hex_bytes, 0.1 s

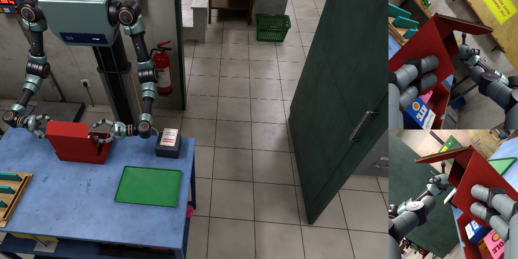R -723 1050 903, 95 -4 -30, -18 72 -67, 41, tips 0 -29 145, 12 29 147, -12 28 146. L -497 1052 876, -99 -5 -9, -2 -73 68, 37, tips 0 28 146, 12 -25 147, -12 -27 147. Base. Camera 1248, -1 77 64, 100 2 0

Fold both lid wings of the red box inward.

8138017F88528468C0A838008008008008008008008008008138037F47A7842749ACA8008128008008008008007EF800800800800
